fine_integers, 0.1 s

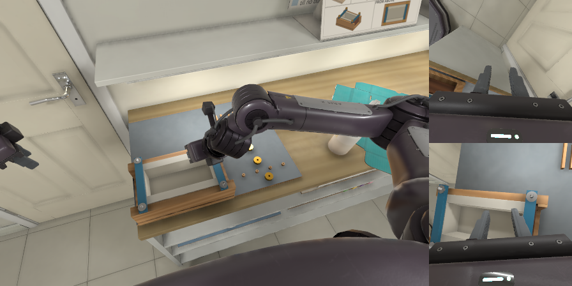R 462 -65 150, 49 27 -83, 22 -96 -18, 38. L 527 361 200, 17 0 -99, 85 51 14, 32. Base. Head -16 54. Camera 126 -19 656, 56 -16 -81, -28 -96 0
46239,-6546,15002,-27903,-2500,-7829,3773,52728,36072,19978,14853,25969,1181,3162,0,0,0,-2801,9388

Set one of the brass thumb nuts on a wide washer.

46086,-11570,14283,-28331,-2215,-6896,3773,52735,36015,19995,14861,25972,1201,3162,1,-4,0,-2800,9385
